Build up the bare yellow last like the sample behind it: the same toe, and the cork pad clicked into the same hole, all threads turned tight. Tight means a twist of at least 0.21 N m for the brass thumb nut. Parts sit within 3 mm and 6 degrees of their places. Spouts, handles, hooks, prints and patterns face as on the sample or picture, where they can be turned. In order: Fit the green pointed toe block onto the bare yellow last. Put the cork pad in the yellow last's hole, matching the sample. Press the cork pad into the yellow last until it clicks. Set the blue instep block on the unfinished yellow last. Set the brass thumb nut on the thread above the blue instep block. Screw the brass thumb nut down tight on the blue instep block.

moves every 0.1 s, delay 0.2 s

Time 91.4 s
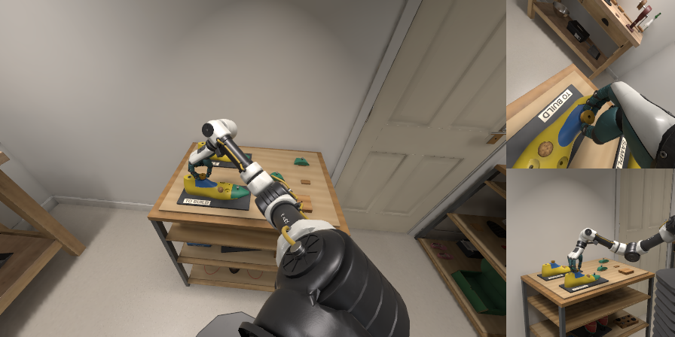C539 R453628392500600500400501505021t514527624i524562626m506563625r490540561l479540555e524603333 E444538

R500498498500557500500t503515496m500491496r500501497l500501498
R500498498500557500500l500501498
R500498498500558500500m499491496l500501498
R500498498501557500500r499501498
R500498498501558499500
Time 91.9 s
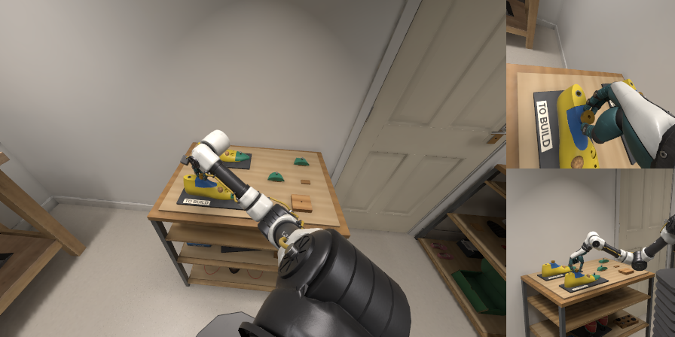C539 R453628392499600499446500584020t515528624i524562626m506563625r490541557l478541552e518616322 E444538

R500498498500558499500
R499498498500558499500
R499498498500558499500
R499497497500552499500
R499497497500534499500
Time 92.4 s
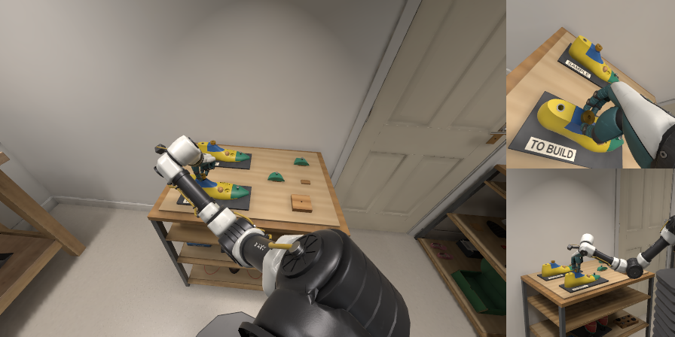C539 R453628392499600500530500595020t515527624i524562626m506562625r490542556l478542551e496617314 E444538

hold
hold
Rt504514496m500492497r500501500
Rt502507499i499495499m500496499
Rt499500500i500501500m500501500r500499500
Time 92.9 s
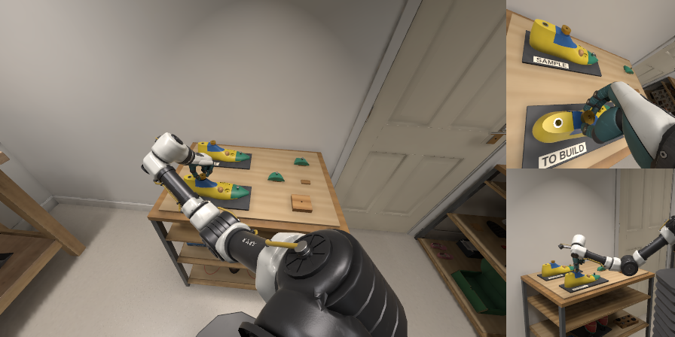C539 R453628392500600500564500577021t514527624i524563626m506563625r490543556l478542551e485610314 E444538

Rt500498500i500502500m500502500r500499500
Rt500496500i500504500m500504500
Rt501495499i500507499m500505499r500499502l500499501
Rt501498500i499506499m500505499r500499503l500499503
Ri500503499m500503500r500499507l500499503
Rm500500501l501499505
R501498499500496500500i500499500
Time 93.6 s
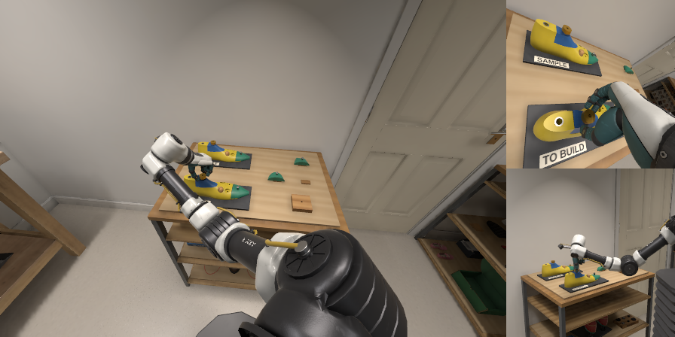C539 R453628392500600500564500577032t514523624i524570625m506569625r490541558l478541552e484610315 E444538

R501498499500488500500r500500502l500500503
R501498499500475500500r500500502l500500502
R501499498500463500500r500500502
R501498498500455500500
R501498499500451500500r500500501l501500501
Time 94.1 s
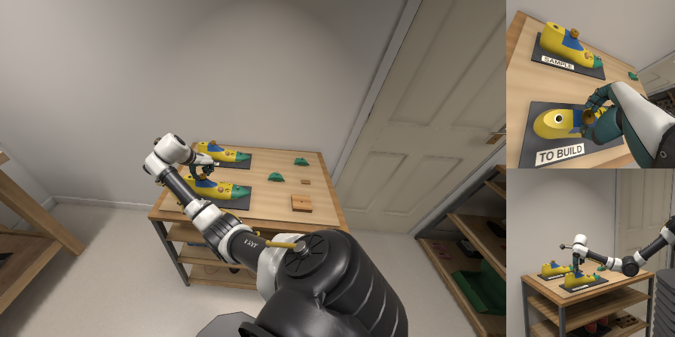C539 R453628392500600500551500586032t515523624i524570625m506570626r490540564l478540558e488613314 E444538

R500498499500451501500
R500498499500452501500
R500498498500451501500
R500498498500451500500
R500498498500451500500
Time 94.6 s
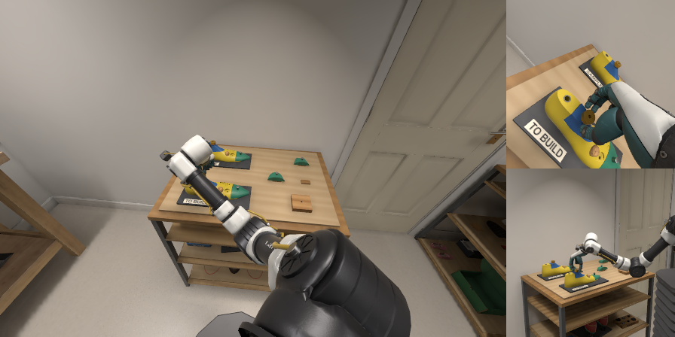C539 R453628392500600500474500597032t515523624i524570625m506570626r490540566l479540559e508618318 E444538

R500498499500451501500
R501498499499452501500
R501498500499452501500
R500497500500463501500
R500497499500480501500
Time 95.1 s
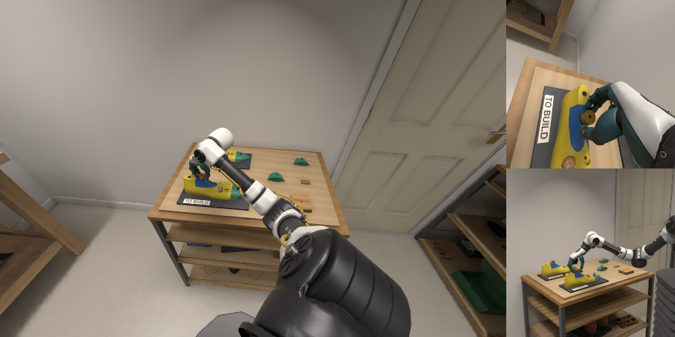C539 R453628391501600500411501546031t515523624i524570625m506569626r490540566l479540559e526609329 E444538

hold
Rt500501500m501498499
Rt500505500i500496500m501494499
Rm500495500
Rt500505500i500496500m500496500
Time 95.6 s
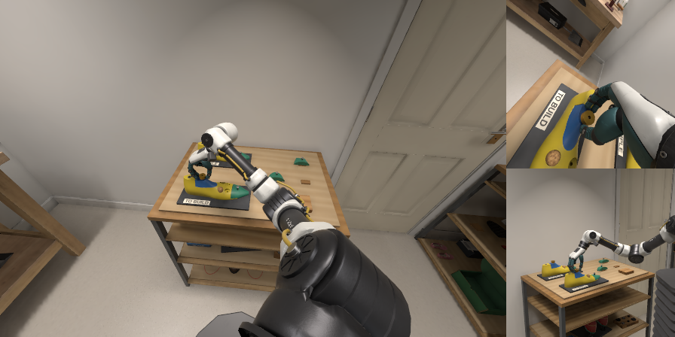C539 R453628391500600500401500514031t515523624i524570625m506569626r490540566l479540559e526604332 E444538

Rt500499500i500496500m500501500
Ri500496500m500501500
Ri500496500
R500498499t501505499i500499499m500498499
Rt501510498i499498499m500496499r500500498l500500499
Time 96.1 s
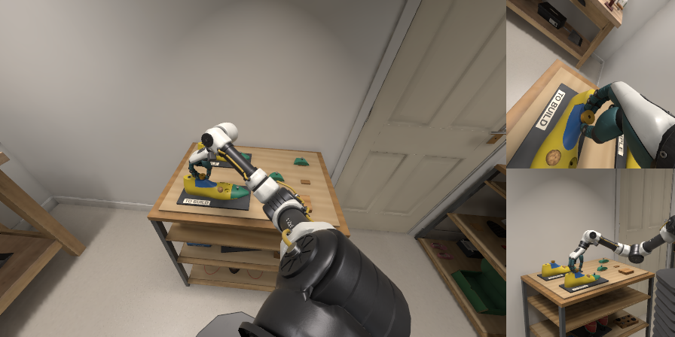C539 R453628392500600500401500514024t515525624i524563625m506566625r490540566l479540559e526604332 E444538

Rr500500497l500500497
Ri499496499m500497499
R500498499500513500500t501510498i499495499m500496499r500500497l501500498
R500498499500532500500t501511497m499495498r500500497l501501498
R500498499500546500500l501501498
R500498499500552500500t502513497i499494499m499494498r500500497l500500498
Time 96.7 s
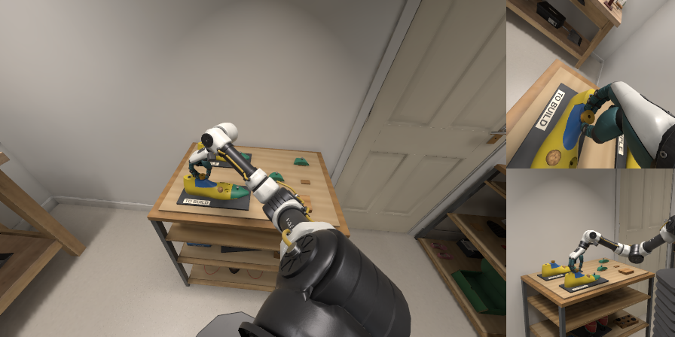C539 R453628392500600500403500524022t514527624i523563625m507564625r490540562l479540556e527607331 E444538

R500498499500553500500t502511497i499495498m500495498l500500498
R500498499501553500500t504513497i499494498m500494498r500501497l500500498
R500498499501553499500t505514496i499493498m500493497l500501498
R500498499500553499500t507516496i499493498m500492497r500501498
R500498499500553499500r500501498l500501499
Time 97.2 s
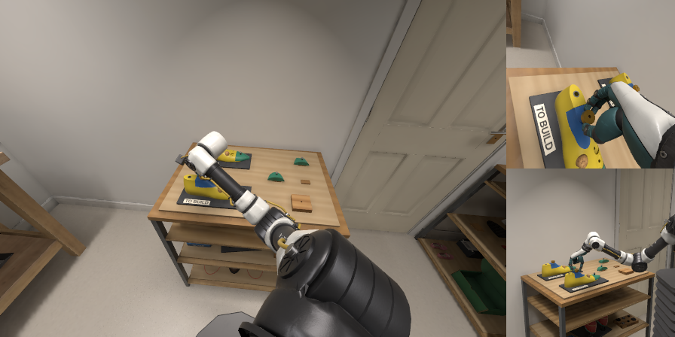C539 R453628392499600500447500585020t511528624i524563625m506564625r490540559l479540553e518616322 E444538

R500498499500553499500t509516496l500501499
R501498499500552499500r499501499
R500498498500552499500
R500498498500541499500
R501498498500522499500t510516496m499491496r500501500
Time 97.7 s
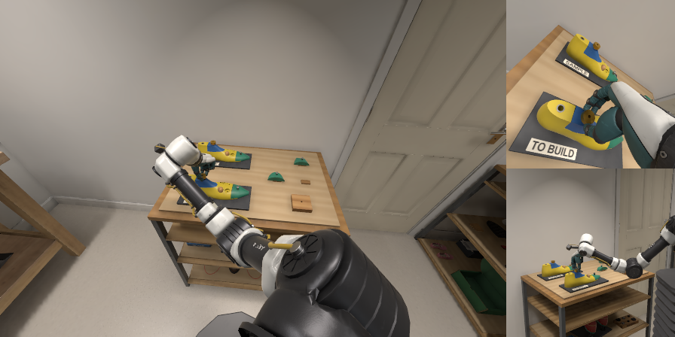C539 R453628392499600500541501591020t511529624i524562625m507564625r490542556l478542551e488613314 E444538

hold
R503498497t506514496m499488495
hold
Rt503510497i499496499m499492497
Rt501503499i500499499m500498499
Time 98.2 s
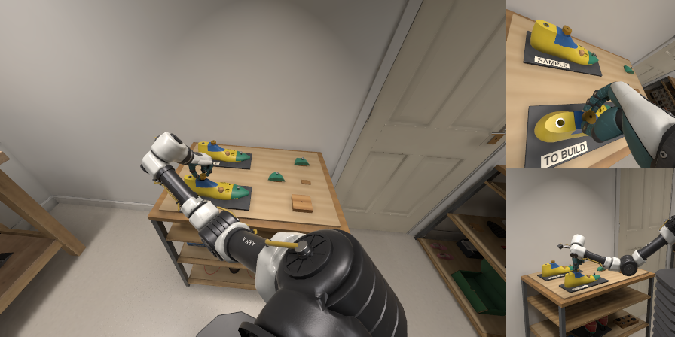C540 R453628392500600500564500576019t515530624i524562625m506566625r490542556l478542551e484610314 E444538

Rt500499500i500501500m500501500
Rt500497500i500503500m500503500
Rt500496500i499503500m500504500
Rm500503500
Rm500501500
hold
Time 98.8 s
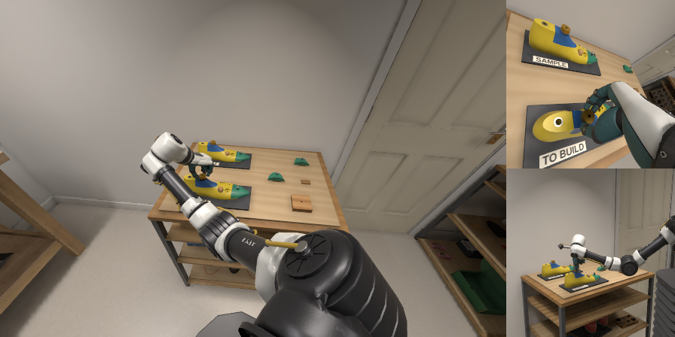C539 R453628392500600500565500576027t515526624i525566625m506570625r490542556l478542551e484610315 E444538

R500498499500498500500m500499500
R500498499501491500500t500499500i500502500r500499502l500499502
R500498499501482500500r500497503
R501499499500468500500i500502501r500498506l501498505
R501499499500457500500i500502501r500499504l500499503
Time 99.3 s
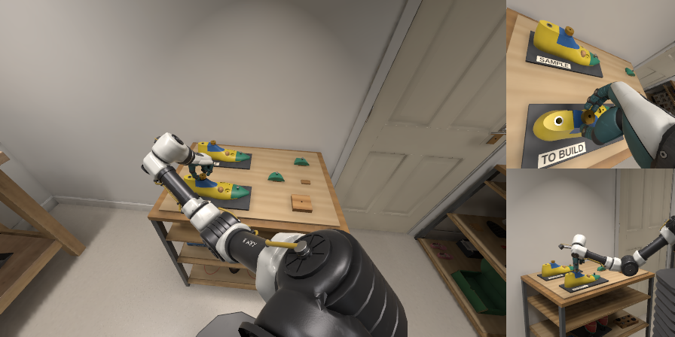C539 R453628392500600500559500581029t515525624i524567625m506570625r490542557l478541552e485611314 E444538

R501498498500451500500r500500503
R500498498500451500500r500500502l501498503
R500498498500451501500r500500502
R500498499500455501500r500500502l501499503
R500497498500470501500r500500502
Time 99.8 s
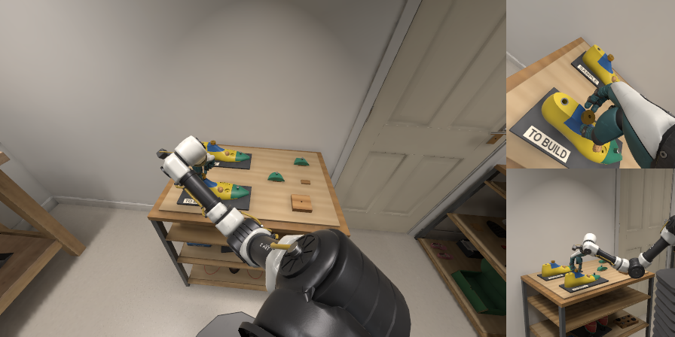C539 R453628392500600500482500598031t515524624i524570626m506570625r490540564l479538558e506618317 E444538

hold
Rr500500501
R500498499500500500500t500504501i499493500m500495500
hold
Rt500504500i500493499m500495499
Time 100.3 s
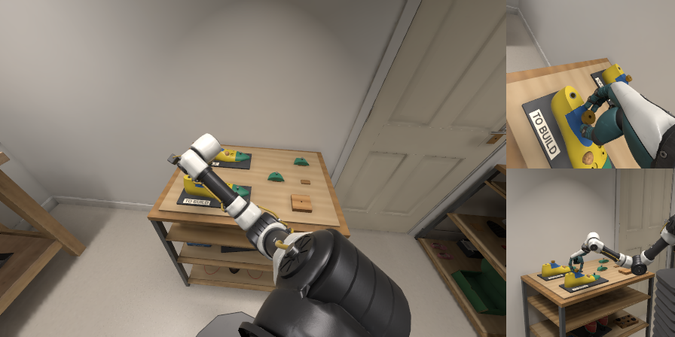C539 R453628392500600500456500590029t515525624i524568626m506569625r490540566l479539559e514617320 E444538

Rt500501500i500493500m500494500
Rt500508498i500495499m500497499
Rt501518495i498491497m499493497r500501498l500501498
Rt502528490i497487494m499489494r500500497l501500497
Rt502528490m499488495r500500497l501500497
R501498499500505500500i498486495m500487495r500500497l501501497
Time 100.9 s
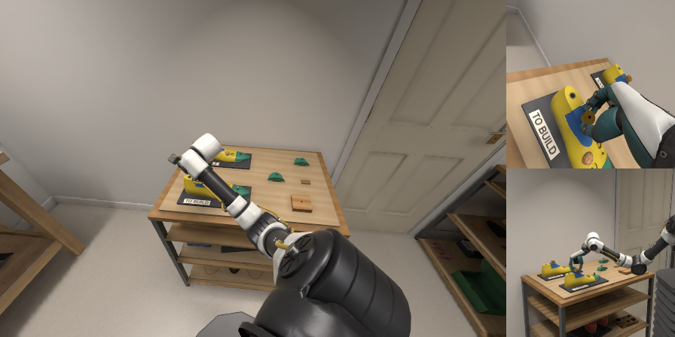C539 R453628392500600500456500590020t515529624i524562626m506564625r490540564l479539557e515617320 E444538

R501498499500524500500r500500497l501500498
R501498499500543500500r500500497l500500498
R500498499500554500500t503527490r500500497l500500498
R501498499500557499500
R502498499500557499500t512526491m499485494r500501498l500501498
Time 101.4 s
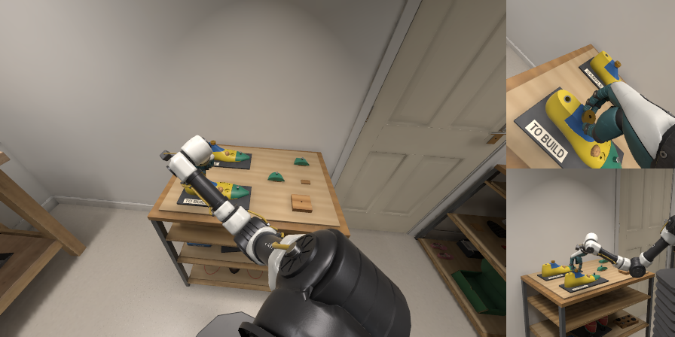C539 R453628392499600500502500600018t508530624i525560625m507565625r490540559l479539554e501618315 E444538

R503498499500552499500t516526491m498484493
R503497498500534499500t519526491r500501498l500501499
hold
R505498496t510526490i497491497m499480492r499501499l500501499
R505498495500501499500t500520492m500479491
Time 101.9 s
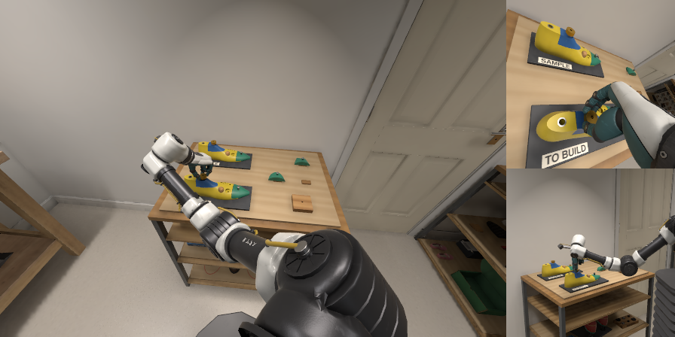C540 R453628392499600500564500577011t521535623i524556624m506567626r490541557l479541552e485610314 E444538

Rt494516493i498492497m500484494r499502499
Ri498491496
R503498493m499486494
R503495493t494523487i497484493m499479490
R504491494t496529481i496480490m499475487
R504486494t496530480i495478489m498474486
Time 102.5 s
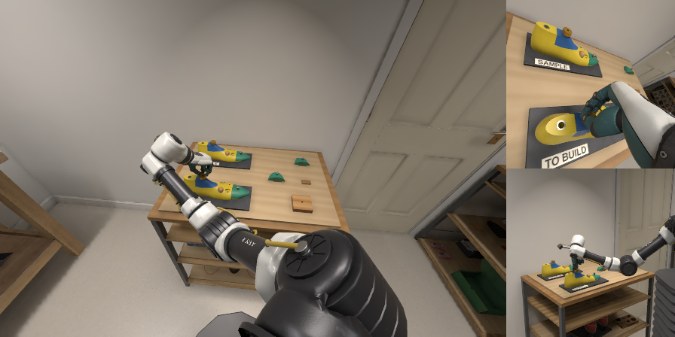C540 R453628392500600501565499576000t526546619i524556624m506564626r490543556l478541551e485610313 E444538

R503481494t497528482m498474486
R503480493t496522486i497481491m500478488r500500501l500500501
Rt493500499i500496497m500496496r500499502
Rt491477506i503510501m502524509r500498506l501498504
R499501502t491470507i503515501m502527510r500498508l501498507
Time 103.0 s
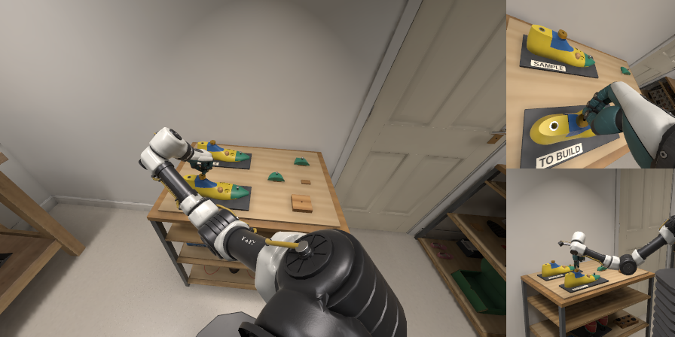C540 R454623391500600501565499576000t525553617i520556624m505542615r490543556l478541551e483609315 E444538

Ri502512501m500519505r500499507
Rm499509502r500500505
Rr500500502l500500502
hold
hold
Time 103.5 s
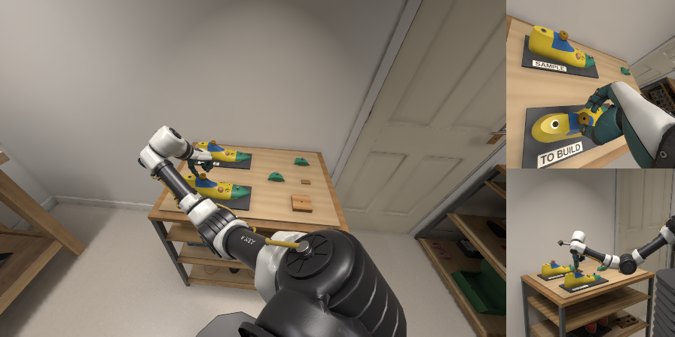C539 R453623392500600500565500576033t515523624i523571625m506571625r490541566l479539558e483608316 E444538

hold
hold
hold
R501502498
R501508498
R500512499
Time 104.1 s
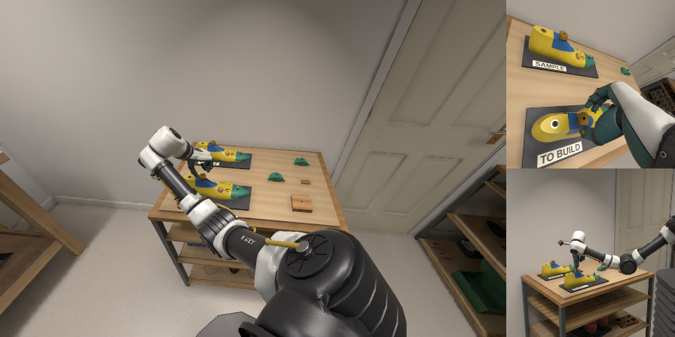C539 R453623392500600500564500576034t515522624i523571625m506571625r490540566l478539559e483608316 E444538

R500511499
R500507498
hold
R500499499
hold
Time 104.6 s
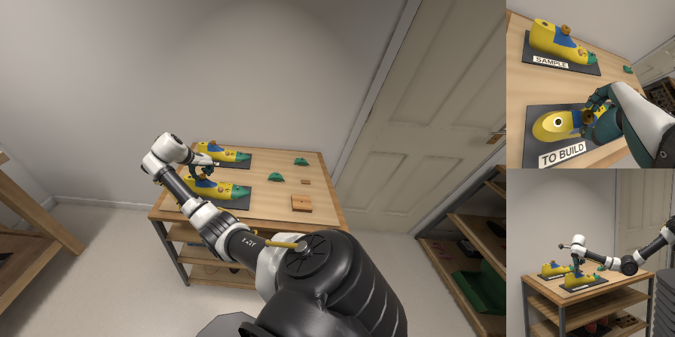C539 R453628392500600500564500576034t515522624i523571625m506571625r490540566l478539559e484610315 E444538

hold
hold
hold
R501497499
R502497499
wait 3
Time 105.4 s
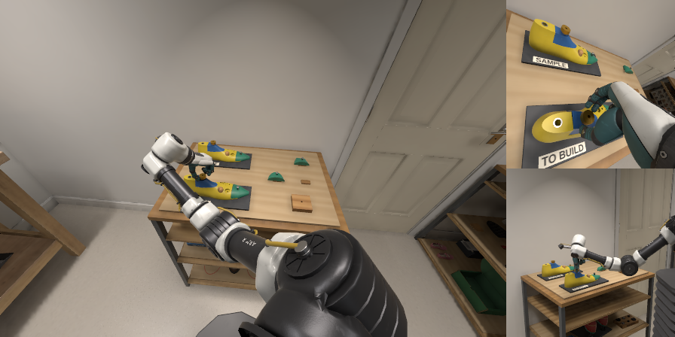C539 R454628392500600500564500576034t515522624i523571625m506571625r490540566l478539559e485610315 E444538

Rt500495500i500506500m500505500
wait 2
Rt500498500
R500496498t500493500i500506500m500506500
R500488498t500492500i500507500m500508500
R500479499500499500500i500506500
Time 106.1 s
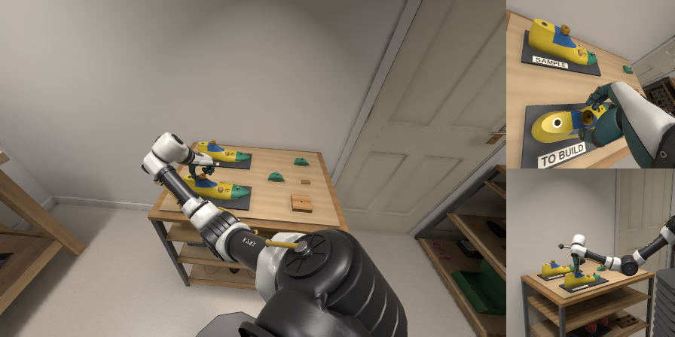C539 R454628392500600500564500576045t515517624i523577625m506576625r490540566l478539559e485610315 E444538

R500476499500494500500
R501478499500489500500
R501478498500484500500
R501476499500481500500
R500474499500479500500
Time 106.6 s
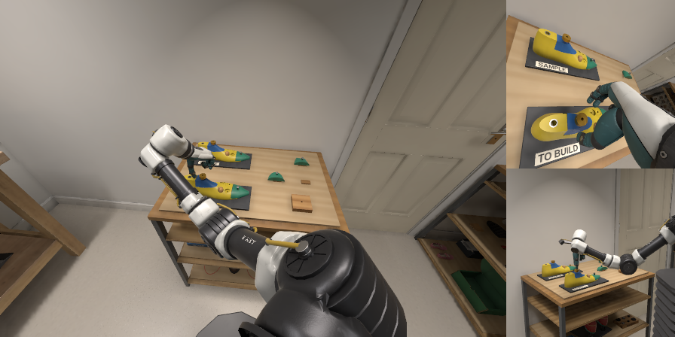C539 R454620392500600500557500582059t515510624i523584625m506584625r490540566l478539559e485609316 E444538

R500474499500478500500
R500475498500479500500
R501476498500480500500
R500479498500483500500
R500483499500487500500
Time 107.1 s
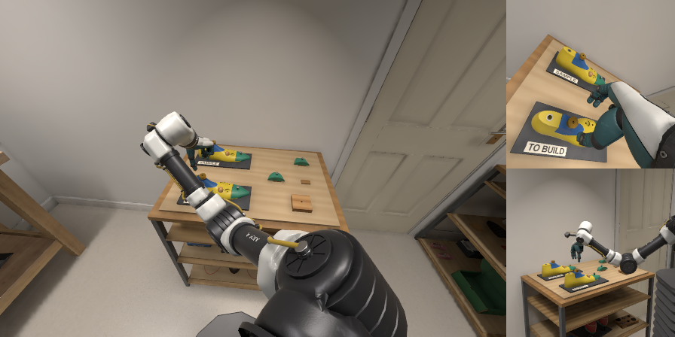C539 R454608392500600500524500597059t515510624i523584625m506584625r490540566l478539559e489608320 E444538

R500490498500493501500
hold
hold
R500498499500500500500
hold
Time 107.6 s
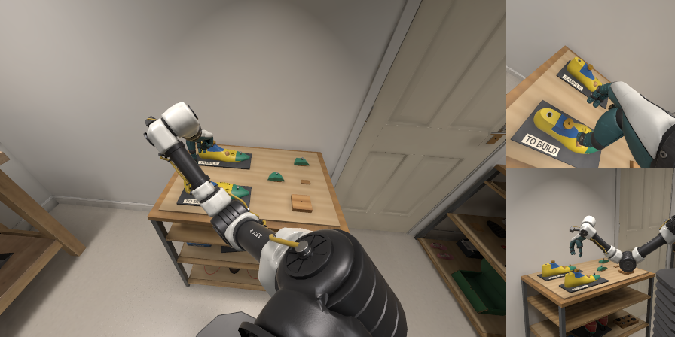C539 R454603392500600500509500600059t515510624i523584625m506584625r490540566l478539559e491607322 E444538

hold
hold
hold
hold
hold
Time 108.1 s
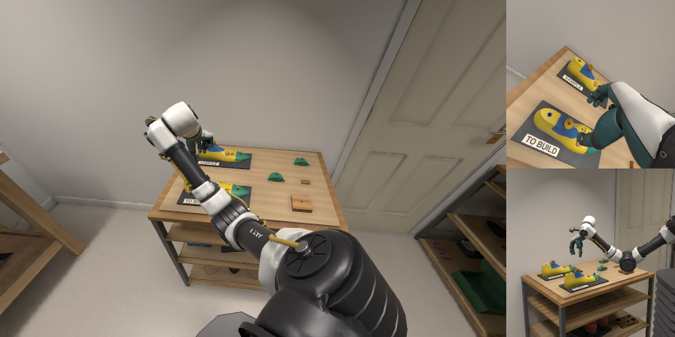C539 R454603392500600500509500600059t515510624i523584625m506584625r490540566l478539559e491607322 E444538

hold
hold
hold
hold
hold
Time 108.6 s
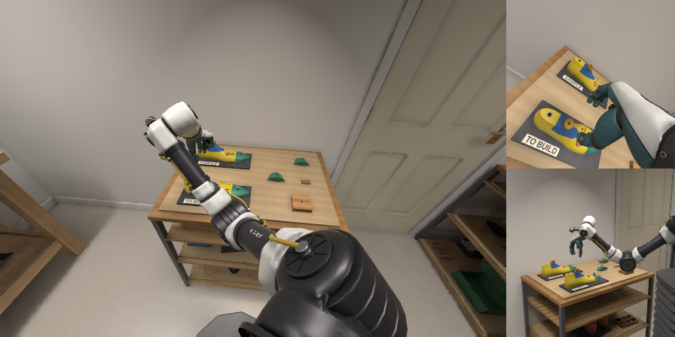C539 R454603392500600500509500600059t515510624i523584625m506584625r490540566l478539559e491607322 E444538

done
